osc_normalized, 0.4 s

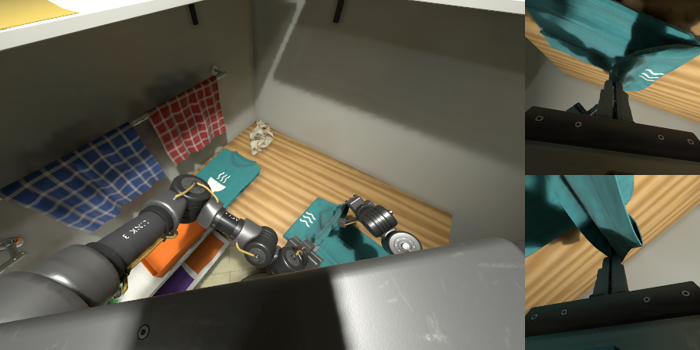R 383 -426 159, 59 -24 -77, 75 51 42, 2. L 245 -218 158, 27 -67 -69, 81 54 -21, 3. Base. Head -9 54. Camera 122 -11 821, 57 -9 -81, -15 -99 0

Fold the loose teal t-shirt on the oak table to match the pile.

[0.025, 0.020, 0.005, 0.000, 0.001, 0.014, 1.00, 0.018, 0.016, -0.001, 0.001, -0.001, 0.021, 0.90, 0.000, 0.000, -0.031, 0.000, 0.000]
